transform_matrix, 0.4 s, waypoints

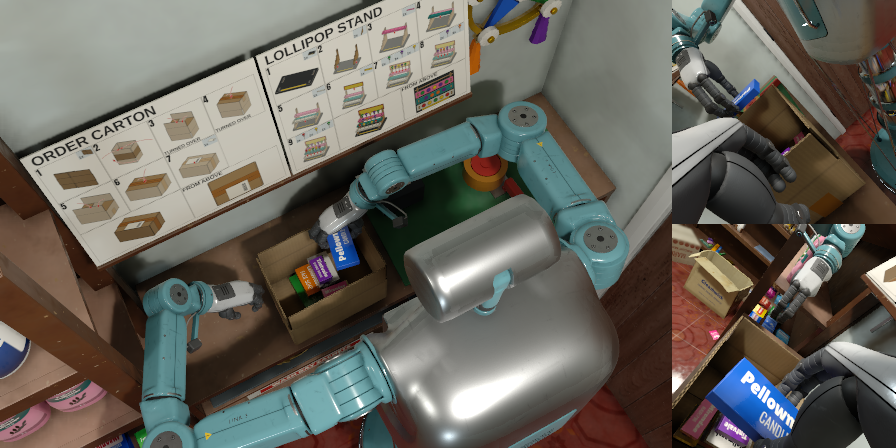R 372 96 248, 0 2 -100, 18 98 2, 45, tips 15 17 124, 21 77 125, 4 78 125. L 335 337 212, 0 -7 -100, -3 100 -7, 24, tips 15 -27 124, 21 -66 125, 4 -66 125. Base. Camera -220 329 1648, 40 -16 -90, -46 -89 -5
right matrix: -0.983 0.181 0.003 0.372 0.181 0.983 0.018 0.096 0.001 0.018 -1.000 0.248; gripper: 0.045; thumb: 0.015 0.017 0.124; index: 0.021 0.077 0.125; middle: 0.004 0.078 0.125
left matrix: -1.000 -0.028 -0.002 0.335 -0.027 0.997 -0.066 0.337 0.003 -0.066 -0.998 0.212; gripper: 0.024; thumb: 0.015 -0.027 0.124; index: 0.021 -0.066 0.125; middle: 0.004 -0.066 0.125
base: 0.000 0.000 0.000

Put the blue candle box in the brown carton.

right matrix: -1.000 -0.030 0.002 0.370 -0.029 0.999 0.021 0.139 -0.003 0.021 -1.000 0.155; gripper: 0.031; thumb: 0.016 0.029 0.122; index: 0.020 0.067 0.124; middle: 0.004 0.074 0.124
left matrix: -1.000 -0.028 -0.001 0.335 -0.028 0.997 -0.068 0.337 0.003 -0.068 -0.998 0.212; middle: 0.004 -0.067 0.125
